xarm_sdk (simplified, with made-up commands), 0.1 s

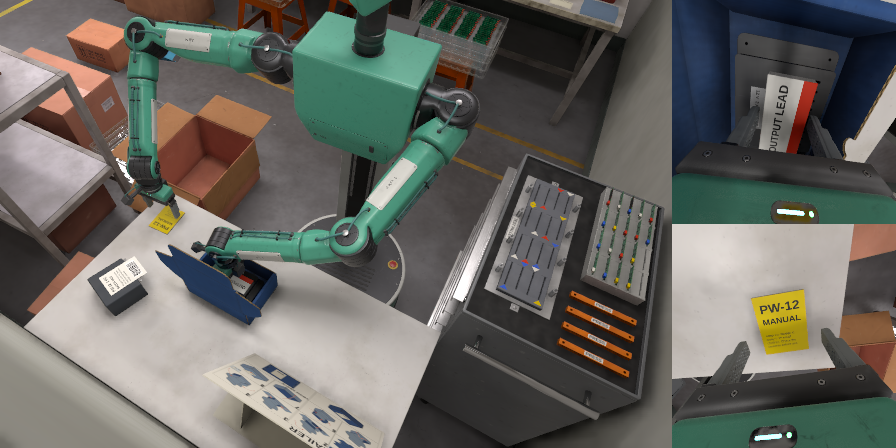R 385 -547 59, 0 0 -100, 1 -100 0, 97. L 508 -199 49, 0 1 -100, -100 8 0, 64. Base. Camera 955 277 1249, -53 -19 -82, -41 91 5
right.set_servo_cartesian([385.0, -546.7, 58.6, 179.8, 0.2, 0.5])
right.set_gripper_position(748)
left.set_servo_cartesian([507.7, -199.2, 49.2, -179.8, 0.4, -94.4])
left.set_gripper_position(498)
base.move(0.0, 0.0, 0.0)

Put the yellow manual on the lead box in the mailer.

left.set_servo_cartesian([509.4, -199.5, 50.1, -179.8, 0.4, -94.4])
base.move(0.1, 0.0, 0.0)
